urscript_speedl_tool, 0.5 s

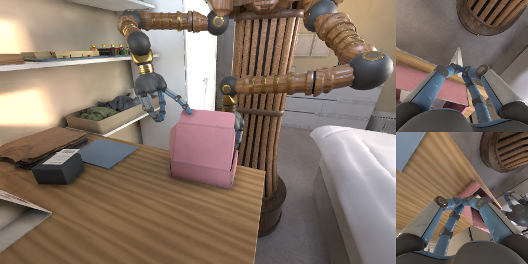R -162 265 713, 18 98 -6, 93 -19 -32, 133, tips 0 -13 180, 12 0 180, -2 139 161, -7 2 178. L 136 425 745, 4 100 6, 61 -7 79, 131, tips 0 10 179, 13 -1 181, 1 -141 160, -13 0 181. Base. Camera 1235, 0 42 91, 100 1 0

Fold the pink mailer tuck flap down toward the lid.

speedl(in_tool([-0.032, -0.020, 0.110, 0.00, 0.00, 0.00]), a=5) # right
rq_move(95) # right
set_thumb([0.000, 0.000, 0.000]) # right
set_index([0.000, 0.000, 0.000]) # right
set_middle([0.006, 0.005, -0.004]) # right
set_ring([0.000, 0.000, 0.000]) # right
speedl(in_tool([0.000, 0.000, 0.000, 0.00, 0.00, 0.00]), a=5) # left
rq_move(103) # left
set_thumb([0.000, 0.000, 0.000]) # left
set_index([0.000, 0.000, 0.000]) # left
set_middle([-0.004, 0.002, 0.000]) # left
set_ring([0.000, 0.000, 0.000]) # left
set_base([0.000, 0.000, 0.000])
